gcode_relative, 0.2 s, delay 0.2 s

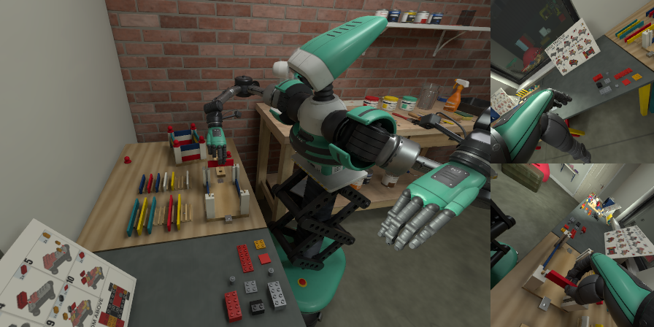R 413 -144 898, 1 4 -100, 18 98 4, 3, tips 15 38 124, 24 56 126, 6 56 125, -10 43 56, -22 42 51. L 233 483 1068, 0 1 -100, -100 -1 0, 96, tips 15 12 123, 21 -106 124, 4 -106 125, -13 -107 122, -28 -104 102. Base. Camera 651 649 1385, -34 -78 -52, -92 38 3

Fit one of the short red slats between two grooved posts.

T1 G91 G1 X0.0 Y0.0 Z-3.9 A0.0 B0.0 C0.0 S0.0
